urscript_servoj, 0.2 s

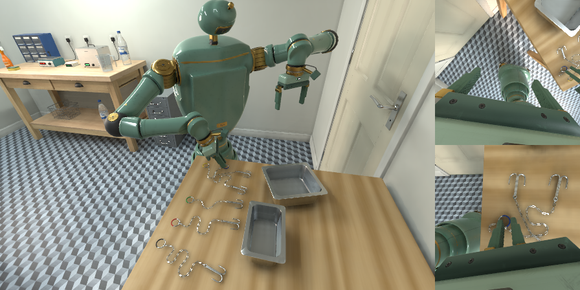R joints 70 52 -78 125 85 -75 26, 438 -120 30, 19 41 -89, 92 -40 1, 15. L joints 124 47 -96 118 145 -112 107, 433 189 227, 0 0 -100, 0 -100 0, 110. Torso joints 252. Camera 1069 -379 585, -77 29 -56, 39 92 -5
servoj([1.2267, 0.9040, -1.3527, 2.1817, 1.4910, -1.3111, 0.4591]) # right
rq_move(219) # right
servoj([2.1591, 0.8206, -1.6776, 2.0519, 2.5298, -1.9634, 1.8663]) # left
rq_move(0) # left
set_torso([0.252])

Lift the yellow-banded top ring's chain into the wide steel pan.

servoj([1.2568, 0.9570, -1.3386, 2.1922, 1.6417, -1.3136, 0.2506]) # right
